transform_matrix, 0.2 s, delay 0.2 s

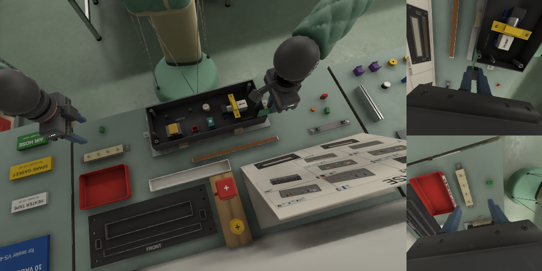R 753 -162 149, 0 0 -100, -97 -23 0, 60. L 686 410 106, 0 1 -100, -97 -23 0, 12. Camera 975 240 665, -34 -7 -94, 1 100 -8
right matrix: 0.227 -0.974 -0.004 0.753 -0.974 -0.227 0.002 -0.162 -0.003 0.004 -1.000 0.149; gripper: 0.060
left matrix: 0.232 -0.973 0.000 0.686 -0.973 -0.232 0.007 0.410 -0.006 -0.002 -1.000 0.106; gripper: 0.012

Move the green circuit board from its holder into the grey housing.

right matrix: 0.228 -0.974 -0.005 0.753 -0.974 -0.228 0.004 -0.162 -0.005 0.004 -1.000 0.149
left matrix: 0.231 -0.973 -0.001 0.670 -0.973 -0.231 0.002 0.292 -0.002 0.001 -1.000 0.105; gripper: 0.000
